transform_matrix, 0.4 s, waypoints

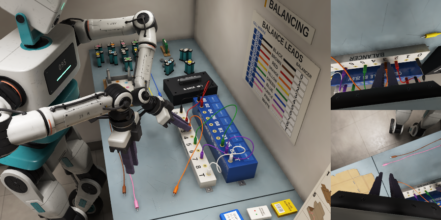R 459 -220 193, 9 0 -100, 0 100 0, 24. L 561 149 58, 64 33 -70, -47 88 -2, 10. Base. Camera 730 -879 982, -19 75 -63, 97 25 0
right matrix: -0.996 0.004 0.086 0.459 0.005 1.000 0.003 -0.220 -0.086 0.004 -0.996 0.193; gripper: 0.024
left matrix: -0.609 -0.468 0.640 0.561 -0.335 0.884 0.327 0.149 -0.719 -0.015 -0.695 0.058; gripper: 0.010
base: 0.000 0.000 0.000

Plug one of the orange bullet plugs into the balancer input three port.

left matrix: -0.616 -0.468 0.634 0.560 -0.337 0.884 0.325 0.149 -0.713 -0.013 -0.701 0.058; gripper: 0.021
